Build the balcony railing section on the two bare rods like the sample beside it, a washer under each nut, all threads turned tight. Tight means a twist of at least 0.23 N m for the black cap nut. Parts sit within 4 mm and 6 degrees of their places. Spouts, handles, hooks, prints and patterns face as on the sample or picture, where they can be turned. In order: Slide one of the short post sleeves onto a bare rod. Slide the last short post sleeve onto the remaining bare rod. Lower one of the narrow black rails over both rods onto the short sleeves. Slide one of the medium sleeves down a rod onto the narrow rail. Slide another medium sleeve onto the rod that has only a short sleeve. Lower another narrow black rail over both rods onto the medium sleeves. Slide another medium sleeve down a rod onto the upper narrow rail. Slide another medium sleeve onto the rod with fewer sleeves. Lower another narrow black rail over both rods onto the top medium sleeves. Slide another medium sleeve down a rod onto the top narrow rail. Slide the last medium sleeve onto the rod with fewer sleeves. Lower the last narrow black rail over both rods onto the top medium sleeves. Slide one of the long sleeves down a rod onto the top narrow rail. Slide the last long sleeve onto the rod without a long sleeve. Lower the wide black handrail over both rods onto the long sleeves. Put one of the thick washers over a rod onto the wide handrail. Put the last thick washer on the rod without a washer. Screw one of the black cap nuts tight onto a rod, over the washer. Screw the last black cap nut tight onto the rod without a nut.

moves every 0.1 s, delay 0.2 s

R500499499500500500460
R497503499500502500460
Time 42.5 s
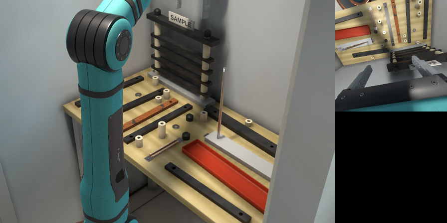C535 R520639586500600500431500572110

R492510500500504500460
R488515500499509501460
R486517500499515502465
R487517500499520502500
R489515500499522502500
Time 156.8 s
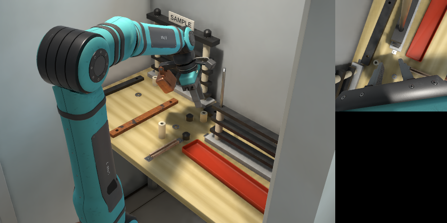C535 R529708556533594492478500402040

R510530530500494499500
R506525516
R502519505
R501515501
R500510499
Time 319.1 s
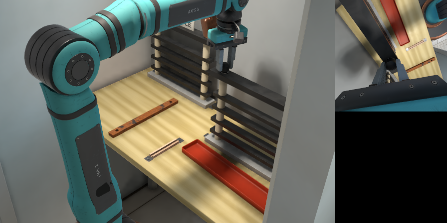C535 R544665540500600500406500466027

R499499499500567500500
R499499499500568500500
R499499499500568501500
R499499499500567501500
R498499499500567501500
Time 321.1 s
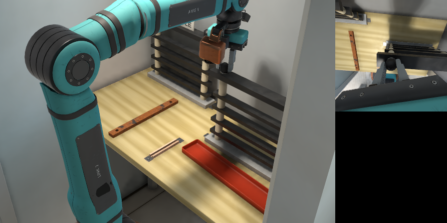C535 R544666539500600500586500449027

hold
R499499500500477500510
R499499500501453500500
R499499500501436500500
R499499499500433500500
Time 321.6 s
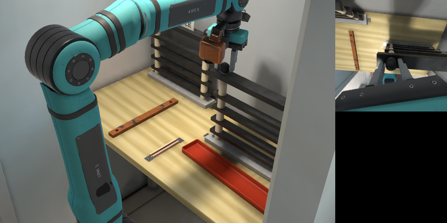C535 R544666539500600500591500459037

R500499499500433499500
R500499499500433499500
R499499499500433499500
R499499499500433500500
R499499500500433500500
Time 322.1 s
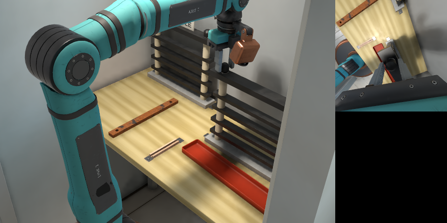C535 R544666539500600500582500558037

R499499500500433500500
R499499500501432500500
R499499499501432500500
R500499499501433500500
R500499499500433499500
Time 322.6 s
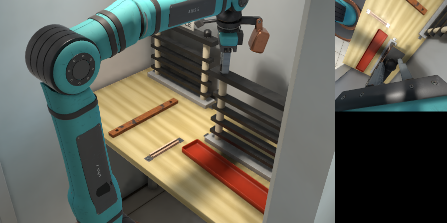C535 R544666540500600500491500600037

R499499499500433499500
R499499499500433500500
R499499499500433500500
R500499499500433500500
R499499499500433500500
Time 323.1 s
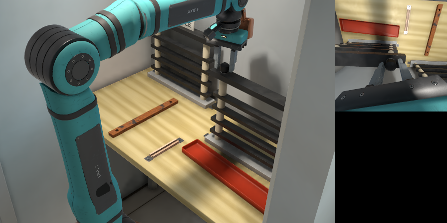C535 R544666539500600500410500543037

R499499499500433500500
R499499499500433501500
R500499500500432501500
R500499500500432500500
R500499500500433500500
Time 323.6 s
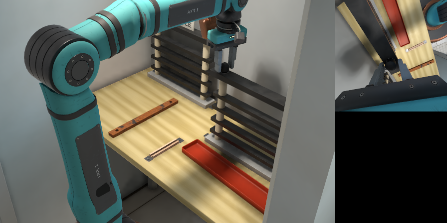C535 R544666539500600500418500443037

R499499499500433500500
R499499499500433500500
R499499499500433500500
R499499499500440500490
R499499499500479500500
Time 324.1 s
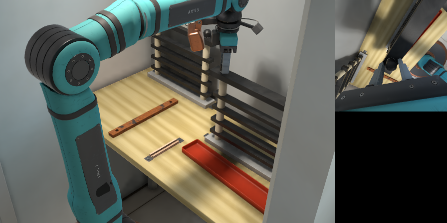C535 R544666540500600500508500400037

R499499500500523500472
R499499500500555500500
R499499500500566500500
R499499500500568500500
R499499500500568500500
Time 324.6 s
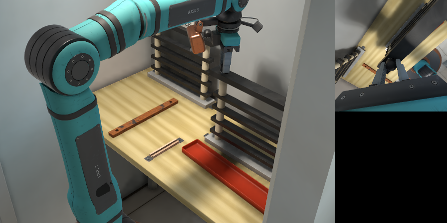C535 R544666539500600500503500400027

R499499499500567500500
R499499499500567500500
R499499499500567500500
R499499499500567500500
R499499499500567500500
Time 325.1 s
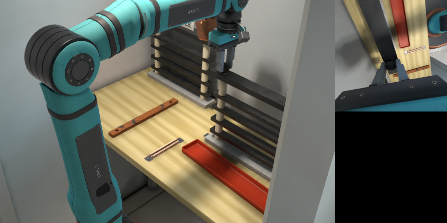C535 R544666539500600500415500447027

R499499499500567500500
R499499499500568500500
R499499499500568500500
R499499499500568500500
R499499499501567500500
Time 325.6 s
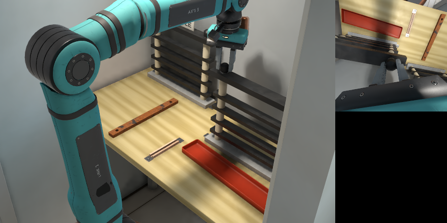C535 R544666539500600500412500547027

R499499499501567500500
R499499499500567500500
R498499500500567501500
R498499500500567500500
R498499500500567500500
